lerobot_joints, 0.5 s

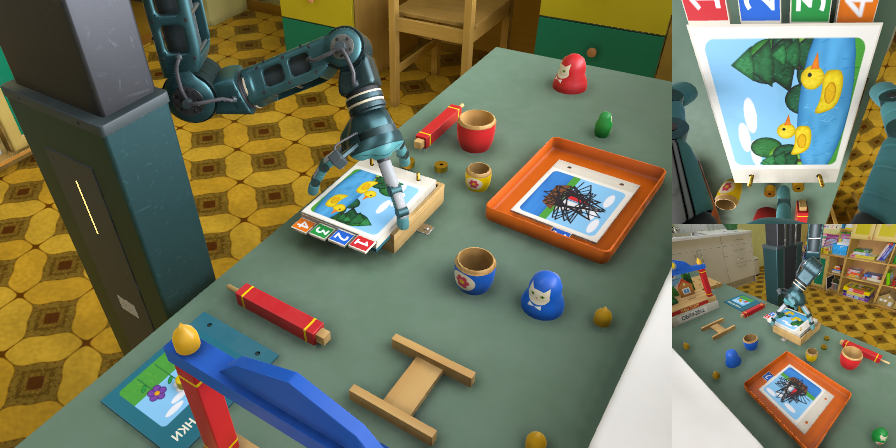R joints 58 -8 118 -35 -89 -125, 176 -272 51, 0 0 -100, 49 87 0, 148, tips 0 -103 140, 89 51 140, -88 51 141. Torso joints 673. Base. Camera -512 -761 670, 60 50 -63, 60 -80 -7
{"j1.pos": 57.9, "j2.pos": -7.5, "j3.pos": 117.7, "j4.pos": -34.5, "j5.pos": -88.6, "j6.pos": -124.5, "grip.pos": 100, "thumb_x.pos": 0.0, "thumb_y.pos": -103.1, "thumb_z.pos": 139.7, "index_x.pos": 89.0, "index_y.pos": 51.4, "index_z.pos": 140.3, "middle_x.pos": -88.4, "middle_y.pos": 51.1, "middle_z.pos": 141.1, "t1.pos": 672.6, "forward.pos": 0.0, "left.pos": 0.0, "turn_left.pos": 0.0}

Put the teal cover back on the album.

{"j1.pos": 58.7, "j2.pos": -7.3, "j3.pos": 124.3, "j4.pos": -34.4, "j5.pos": -91.2, "j6.pos": -128.3, "grip.pos": 100, "thumb_x.pos": 0.0, "thumb_y.pos": -97.6, "thumb_z.pos": 143.6, "index_x.pos": 83.7, "index_y.pos": 48.5, "index_z.pos": 144.3, "middle_x.pos": -84.7, "middle_y.pos": 49.0, "middle_z.pos": 143.5, "t1.pos": 672.6, "forward.pos": 0.2, "left.pos": 0.0, "turn_left.pos": 0.0}
